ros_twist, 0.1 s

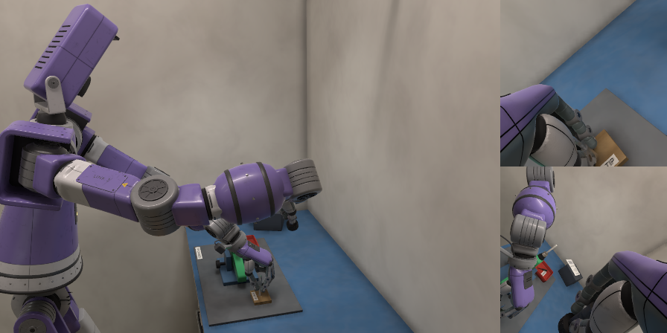R 562 -287 315, 28 32 -91, -9 95 31, 5, tips 16 36 124, 24 56 125, 7 56 125, -10 43 57. L 518 -145 47, 0 0 -100, -97 24 0, 0, tips 15 -38 124, 24 -54 125, 7 -53 125, -10 -41 62. Base. Camera 208 -1286 771, 24 93 -29, 96 -26 -4

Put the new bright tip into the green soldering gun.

right_twist: {linear: {x: 0.000, y: 0.000, z: 0.000}, angular: {x: 0.00, y: 0.00, z: 0.00}}
right_gripper: {position: 0.000}
right_thumb: {thumb_x: 0.000, thumb_y: 0.000, thumb_z: 0.000}
right_index: {index_x: 0.000, index_y: 0.000, index_z: 0.000}
right_middle: {middle_x: 0.000, middle_y: 0.000, middle_z: 0.000}
right_ring: {ring_x: 0.000, ring_y: 0.000, ring_z: 0.000}
left_twist: {linear: {x: 0.000, y: 0.001, z: 0.029}, angular: {x: 0.00, y: 0.00, z: 0.00}}
left_gripper: {position: 0.000}
left_thumb: {thumb_x: 0.000, thumb_y: 0.000, thumb_z: 0.000}
left_index: {index_x: 0.000, index_y: 0.000, index_z: 0.000}
left_middle: {middle_x: 0.000, middle_y: 0.000, middle_z: 0.000}
left_ring: {ring_x: 0.000, ring_y: 0.000, ring_z: 0.000}
cmd_vel: {linear: {x: 0.000, y: 0.000}, angular: {z: 0.00}}
